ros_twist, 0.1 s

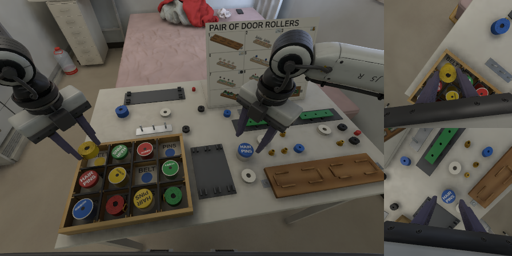R 422 -167 92, 0 0 -100, -77 -64 0, 62. L 393 294 95, 0 0 -100, 82 -57 0, 46. Base. Head 0 52. Camera 145 0 501, 62 0 -79, 0 -100 0

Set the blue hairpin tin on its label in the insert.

right_twist: {linear: {x: 0.000, y: 0.000, z: -0.005}, angular: {x: 0.00, y: 0.00, z: 0.00}}
right_gripper: {position: 0.062}
left_twist: {linear: {x: -0.004, y: 0.001, z: -0.007}, angular: {x: 0.00, y: 0.01, z: -0.03}}
left_gripper: {position: 0.041}
cmd_vel: {linear: {x: 0.000, y: 0.000}, angular: {z: 0.00}}
head: {pan: 0.00, tilt: 0.00}
